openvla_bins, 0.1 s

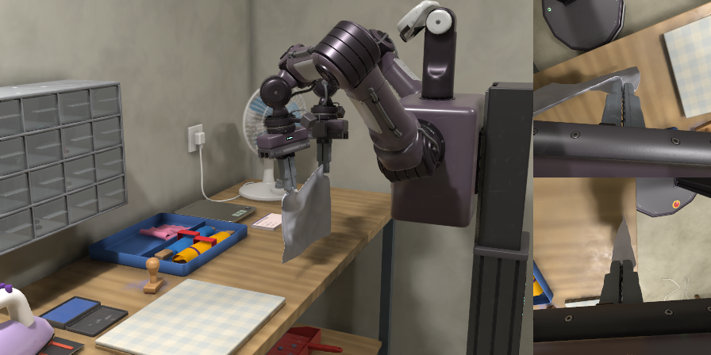R 143 -23 1541, -1 100 6, 90 3 -44, 2. L 51 16 1367, 15 96 22, -78 25 -57, 2. Base. Camera 1405, -1 -97 -24

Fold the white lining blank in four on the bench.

128 132 129 129 128 128 0 128 132 129 129 129 129 7 128 128 128
